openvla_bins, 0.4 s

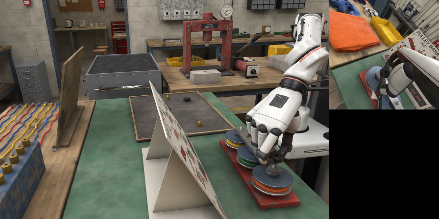R 292 140 691, 3 92 38, -79 25 -56, 18, tips 26 39 154, 25 94 156, 9 64 89, -14 61 79, -31 59 72. Base. Camera 501, -3 -93 -37

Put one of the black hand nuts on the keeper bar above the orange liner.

127 136 132 128 128 128 6 128 128 128 128 128 128 128 128 128 128 128 128 128 128 128 128 128 128
